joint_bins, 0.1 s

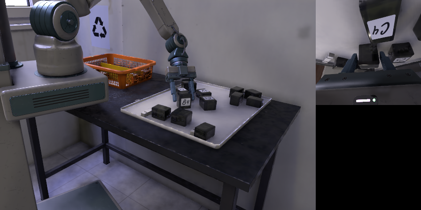R joints -26 57 -42 117 2 27 106, 446 -183 41, -22 -54 -81, 92 -38 0, 59. Torso joints 522. Base. Camera -159 -853 379, 54 75 -38, 82 -58 3

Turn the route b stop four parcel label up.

153 115 144 131 145 122 98 136 129 128 128 128
